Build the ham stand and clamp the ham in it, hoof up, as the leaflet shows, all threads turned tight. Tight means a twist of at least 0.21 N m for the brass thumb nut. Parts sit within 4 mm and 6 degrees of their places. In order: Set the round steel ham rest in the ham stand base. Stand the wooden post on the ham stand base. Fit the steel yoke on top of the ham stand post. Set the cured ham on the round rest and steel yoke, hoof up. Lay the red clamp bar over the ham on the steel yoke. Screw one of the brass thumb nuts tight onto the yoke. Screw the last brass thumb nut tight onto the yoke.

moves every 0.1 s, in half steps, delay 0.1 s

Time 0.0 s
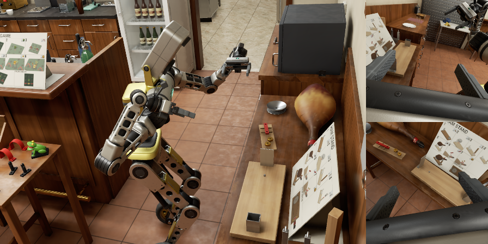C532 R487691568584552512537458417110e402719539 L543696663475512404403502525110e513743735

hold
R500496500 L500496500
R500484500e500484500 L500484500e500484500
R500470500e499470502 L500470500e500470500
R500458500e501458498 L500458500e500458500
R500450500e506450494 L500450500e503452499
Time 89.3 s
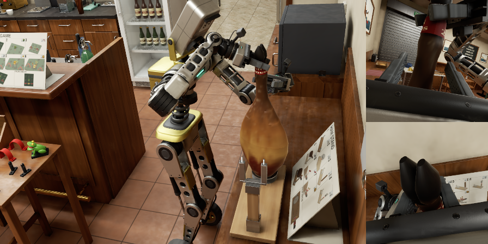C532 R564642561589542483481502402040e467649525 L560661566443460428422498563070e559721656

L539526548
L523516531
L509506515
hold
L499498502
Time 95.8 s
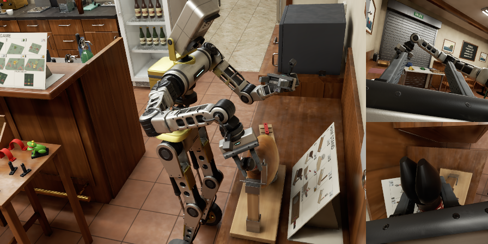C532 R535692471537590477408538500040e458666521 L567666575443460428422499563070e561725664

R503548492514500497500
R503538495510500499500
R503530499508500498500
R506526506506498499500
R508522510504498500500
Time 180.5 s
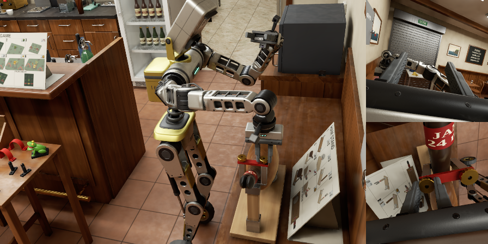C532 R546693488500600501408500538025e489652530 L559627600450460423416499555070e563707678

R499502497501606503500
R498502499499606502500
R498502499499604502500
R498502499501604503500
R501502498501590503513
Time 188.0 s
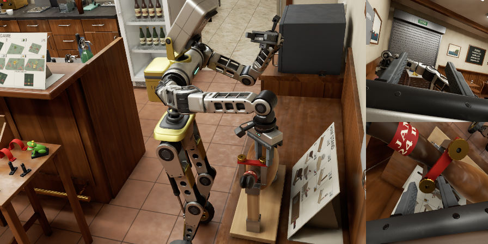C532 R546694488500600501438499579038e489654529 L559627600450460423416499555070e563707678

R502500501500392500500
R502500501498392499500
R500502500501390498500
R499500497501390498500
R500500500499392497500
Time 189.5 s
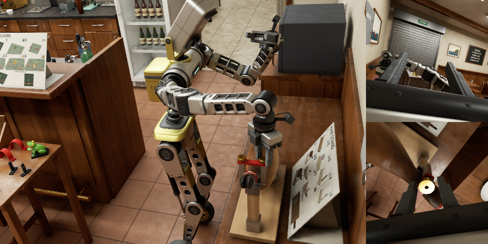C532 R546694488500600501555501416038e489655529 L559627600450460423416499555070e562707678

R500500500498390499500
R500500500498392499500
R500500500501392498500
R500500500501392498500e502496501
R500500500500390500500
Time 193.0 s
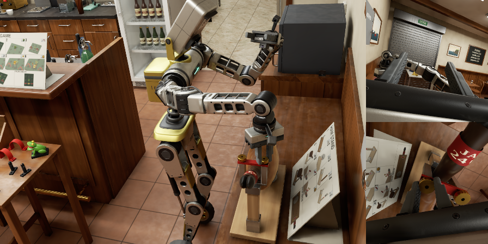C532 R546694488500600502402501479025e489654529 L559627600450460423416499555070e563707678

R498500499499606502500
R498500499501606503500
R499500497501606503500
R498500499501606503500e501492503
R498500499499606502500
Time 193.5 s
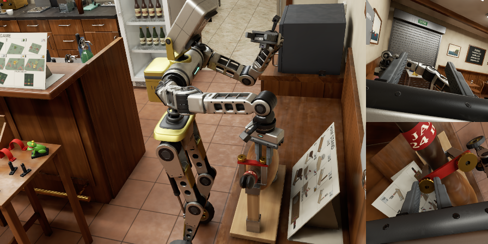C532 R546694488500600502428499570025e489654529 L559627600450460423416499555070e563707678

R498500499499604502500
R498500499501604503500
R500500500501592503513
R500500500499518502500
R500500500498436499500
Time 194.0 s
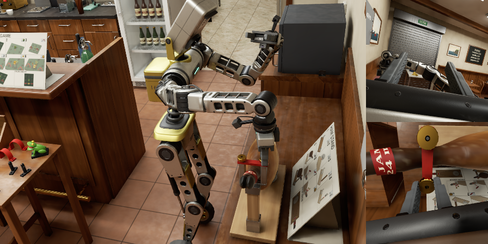C532 R546694488500600502507498600025e489653529 L559627600450460423416499555070e562707678

R500500500501398498500
R500500500500392500500
R500500500498390499500
R500500500499390497500
R500500500501392498500e501496503
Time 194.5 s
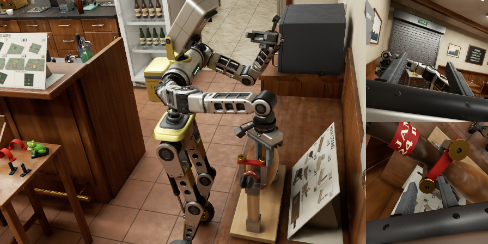C532 R546694488500600501438499578038e489654529 L559627600450460423416499555070e562707678

R500500500500392500500
R502498501498390499500
R500500500499390497500
R498502499501392498500
R500500500500392500500
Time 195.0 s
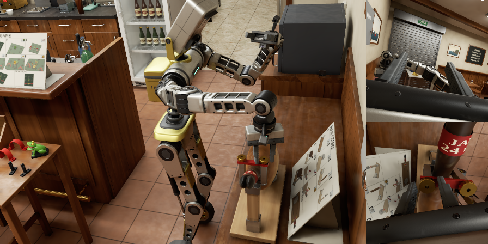C532 R546694488500600501401500488038e489654529 L559627600450460423416499555070e562707678

R502500501498390499500
R502500501499390497500
R498500499501392498500
R498500499500392500500
R500500500498390499500
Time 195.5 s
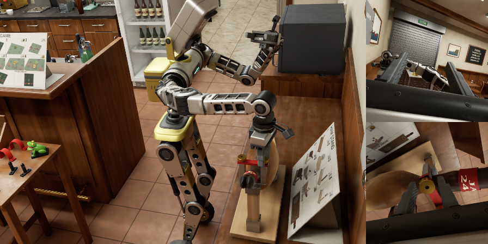C532 R546694488500600501458501409038e489655528 L559627600450461423416499555070e562707678

R500500500499390497500
R500500500501392498500e503496502
R500500500500392500500
R500498500498392499500
R500500500501390498500
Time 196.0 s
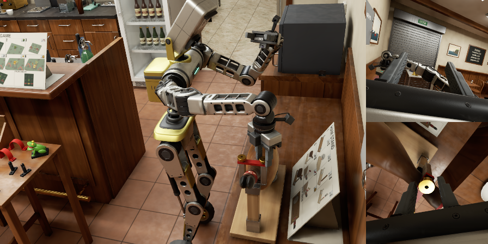C532 R546694488500600501555501416038e489655529 L559627600450461423416499555070e563707678

R500502500501390498500
R503500499500392500500
R500500500498392499500
R500500500499390497500
R498500499501390498500
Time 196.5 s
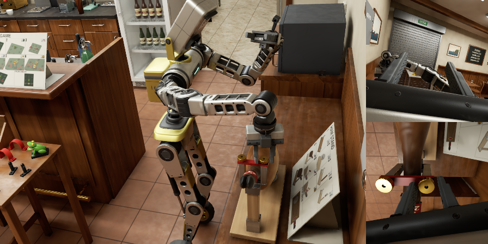C532 R546694488500600501600500503038e489656528 L559627600450460423416499555070e563707678

R500500500500400500500
R502500501500436500500e498494503
R500500500500476500500
hold
hold
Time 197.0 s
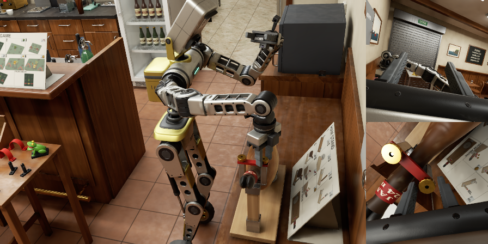C532 R546694488500600501575499566038e489656528 L559627600450460423416499555070e562707678

R500500500500546500462
R500500500499592502500
R500500500499610502500
R500500500500606500500
R500500500500582500500
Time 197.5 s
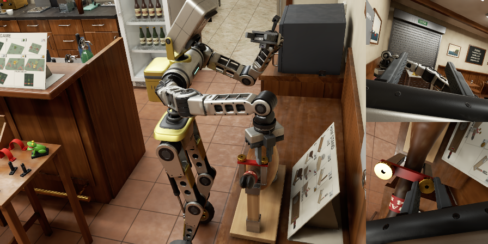C532 R546694488500600501598500519025e489656528 L559627600450460423416499555070e562707678

R500502500500560500500
R500502500500570500500
R500502500499592502500
R500502500499602502500
R501502498499604502500e498494503
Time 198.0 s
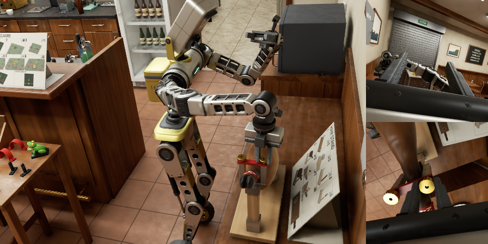C532 R546694488500600501584501446025e489656528 L559627600450460423416499555070e562707678

R501502498499606502500
R501502498499606502500
R501502498499606502500
R501500498499606502500
R501500498499606502500
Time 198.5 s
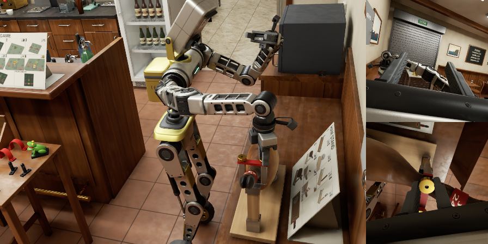C532 R546694488500600502502502400025e489655529 L559627600450460423416499555070e562707678

R501500498499606502500
R501500498499606502500
R499500497499604502500
R499500497499604502500e496490502
R499500497498606503500
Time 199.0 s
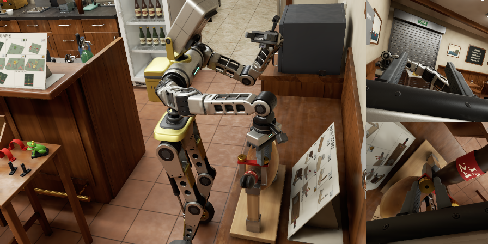C532 R546694488500600502418502443025e489655529 L559627600450460423416499555070e562707678

R498500499498606503500
R498500499499606502500
R498500499499606502500
R499500497501606503500
R499500497501606503500
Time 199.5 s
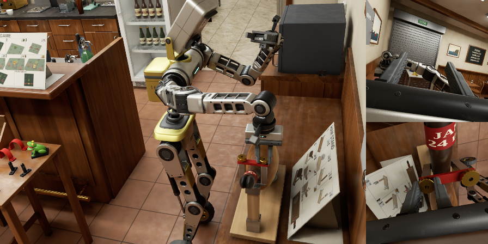C532 R546694488501600501407500537025e489654529 L559627600450460423416499555070e562707678

R498500499501606503500
R498500499499606502500
R498500499501606503500
R498500499501606503500e504492505
R500500500501590503513
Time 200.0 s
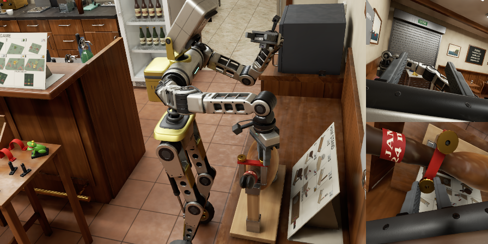C532 R546694488501600502480499598025e489654529 L559627600450460423416499555070e562707678

R500500500499516502500
R500500500500436500500
R500500500500398500500
R500500500498392499500
R500500500499390497500
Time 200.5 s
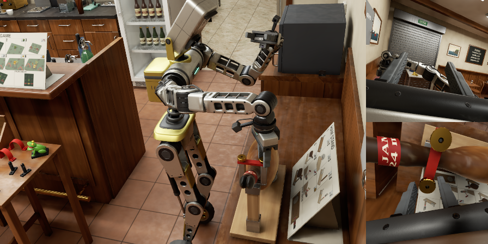C532 R546694488500600501474499597038e490653529 L559627600450460423416499555070e563707678

R498500499501390498500
R500500500500392500500
R502500501498392499500
R500500500499390497500
R498500499501390498500e499496502
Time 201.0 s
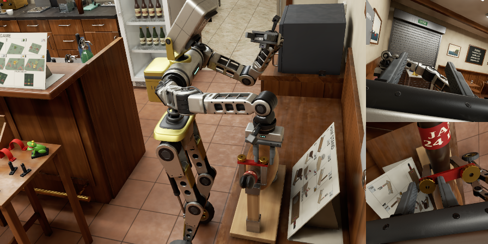C532 R546694488500600501408499538038e489654529 L559627600450460423416499555070e563707678

R500500500500392500500
R502500501498392499500
R502500501499390497500
R500500500501390498500
R500500500500392500500
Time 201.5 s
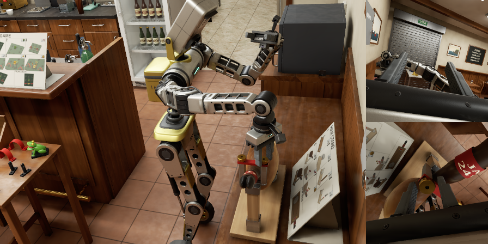C532 R546694488500600501425501433038e489655529 L559627600450460423416499555070e562707678

R500500500498392499500
R500500500499392497500
R500500500501390498500
R500500500500390500500
R500500500500392500500
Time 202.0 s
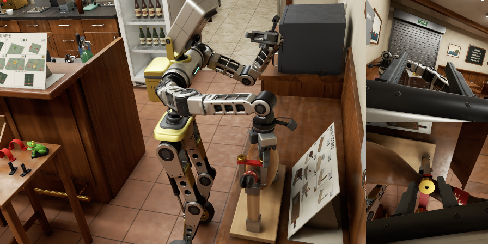C532 R546694488500600501517501402038e489656528 L559627600450461423416499555070e562707678

R500500500501392498500
R500500500499390497500e496496500
R500500500499390497500
R500500500501392498500
R500500500500392500500
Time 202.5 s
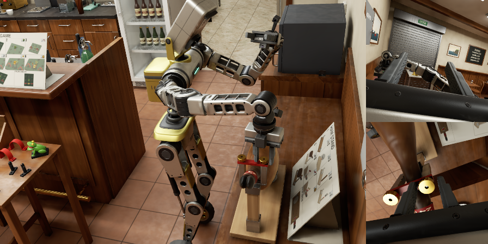C532 R546694488500600501593500463038e489656528 L559627600450461423416499555070e563707678

R500500500498390499500
R500500500498390499500
R498500499500400500500
R500500500500438500500
R502500501500476500500
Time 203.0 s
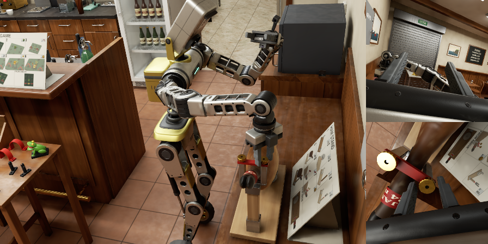C532 R546694488500600501582500558038e489657528 L559627600450460423416499555070e563707678

R500500500
hold
R500500500500508500462
R500500500500548500500
R500500500500588500500
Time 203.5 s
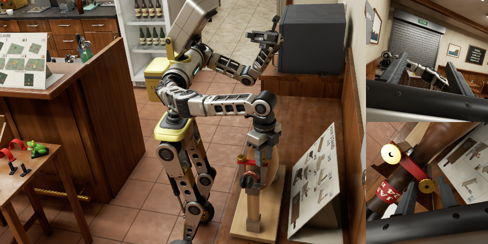C532 R546694488500600501576500565034e489657528 L559627600450460423416499555070e563707678

R500500500502606501500e501494503
R500500500502606501500
R500502500500582500500
R500502500500560500500
R500502500500566500500
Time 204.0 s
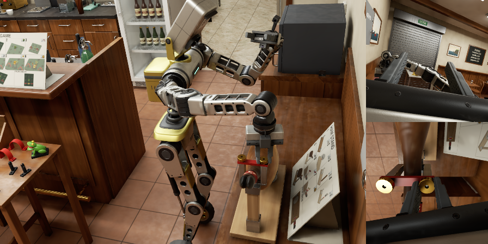C532 R546694488500600501599500486025e489656528 L559627600450460423416499555070e562707678

R502502501499586502500
R500502500499596502500
R500502500500598500500
R501502498500598500500
R501502498499598502500e501492503
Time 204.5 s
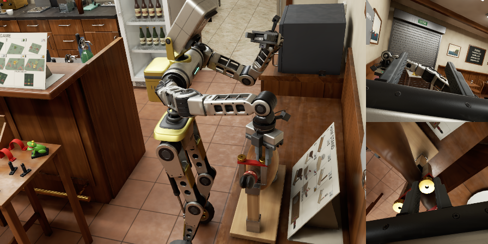C532 R546694488500600501561501420025e489656528 L559627600450460423416499555070e562707678

R501502498499600502500
R501502498499600502500
R501500498499598502500
R501500498499598502500
R501500498497600501500
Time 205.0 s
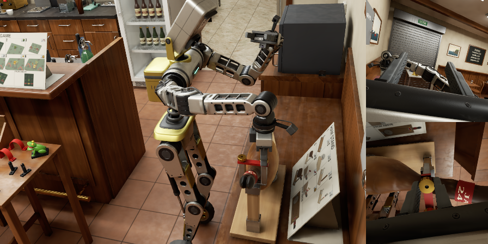C532 R546694488500600502473502404025e490655529 L559627600450460423416499555070e562707678

R501500498497600501500
R499500497499598502500
R499500497499592502500
R499500497499558502500
hold
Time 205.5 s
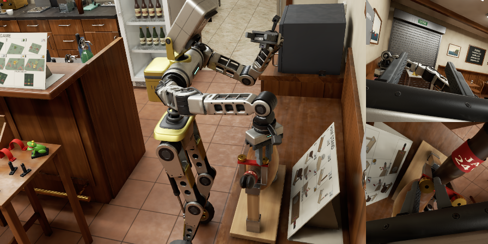C532 R546694488500600502408501461025e489655529 L559627600450460423416499555070e562707678

hold
hold
R498500499499514502500
R498500499499528502500
R498500499499534502500
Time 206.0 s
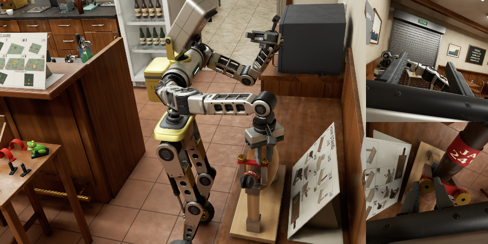C532 R546694488500600502404501473025e489655529 L559627600450460423416499555070e562707678

R500500500499534502500e501494503
R500500500500534500500
R500500500500534500500
R500500500500526500500
R500500500500518500500
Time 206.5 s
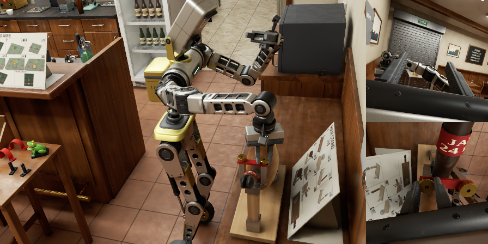C532 R546694488500600501400500503025e489654529 L559627600450460423416499555070e562707678

R501500498500514500500
R501500498500514500500
R500500500500514500500
R500500500500498500500
hold
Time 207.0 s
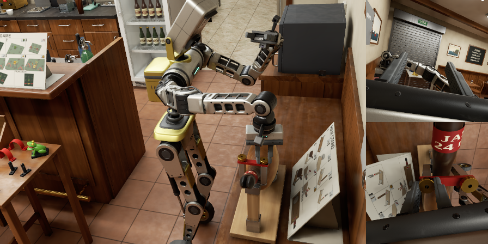C532 R546694488500600501401500514025e489654529 L559627600450460423416499555070e562707678

hold
hold
hold
R501500498500514500500
R501500498500526500500
R500500500500534500500
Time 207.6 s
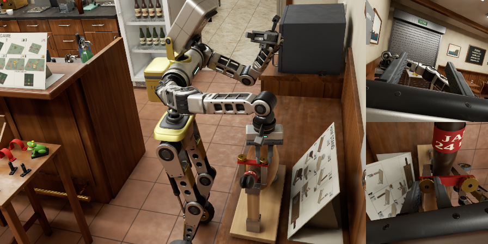C532 R546694488500600501401500514025e489654529 L559627600450460423416499555070e562707678

R500500500500494500500
hold
hold
hold
hold
R500500500500498500513
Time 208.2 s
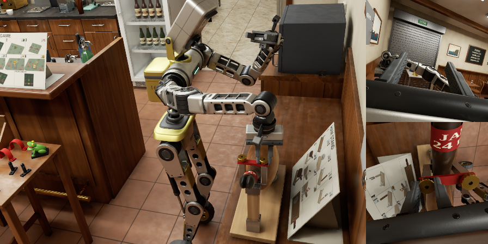C532 R546694488500600502402500518025e489654529 L559627600450460423416499555070e562707678

hold
hold
R500500500
R500498500
R500488500
R500474500
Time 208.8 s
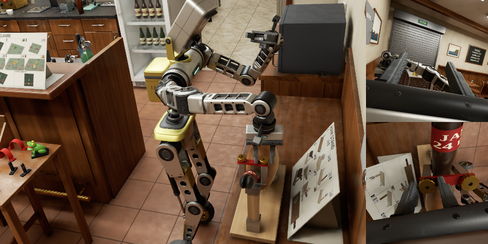C532 R546694488500600502401500517038e489654529 L559627600450460423416499555070e562707678

R498454503497500498500
R493444507492500495500
R485458517483500489500
R481480523479500484500
R477490528477500481500
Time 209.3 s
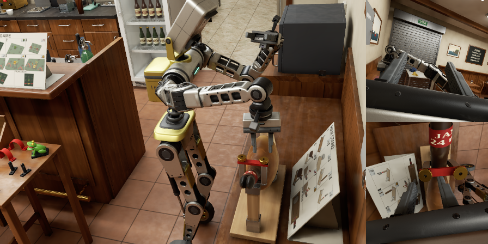C532 R545683490505600495402505517038e483651528 L559627600450460423416499555070e562707678

R477490533473500479500
R478488536471500479500
R477486537471498479500
R475486536471498479500
R475486536471500479500
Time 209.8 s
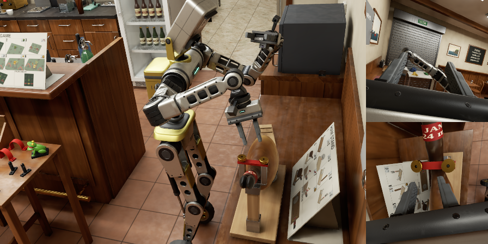C532 R538680498524592470405529512038e460660524 L559627600450460423416499555070e562707678

R477486537472500480500
R477484537472498480500
R477484533472498480500
R477486528476500482500
R483490523482500487500
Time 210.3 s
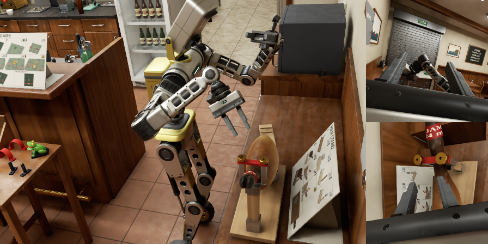C532 R531676508542574447413550501038e449673523 L559627600450460423416499555070e563707678

R490494515489500491500
R495498508495500497500
R498500503498500499500
R500500500
hold
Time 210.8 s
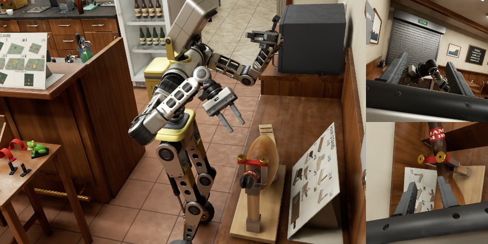C532 R529674511547565440417556496038e446678524 L559627600450460423416499555070e562707678

hold
hold
hold
hold
hold
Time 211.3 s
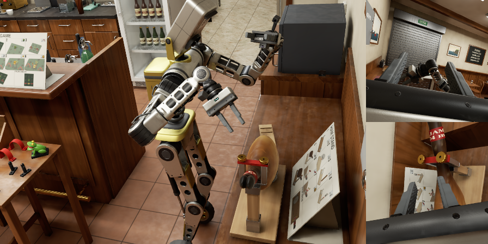C532 R529674511547565440417556496038e446678524 L559627600450460423416499555070e562707678

hold
hold
hold
hold
hold
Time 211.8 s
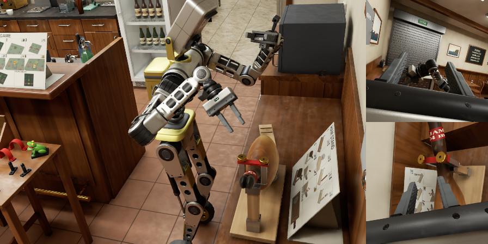C532 R529674511547565440417556496038e446678524 L559627600450460423416499555070e562707678

done
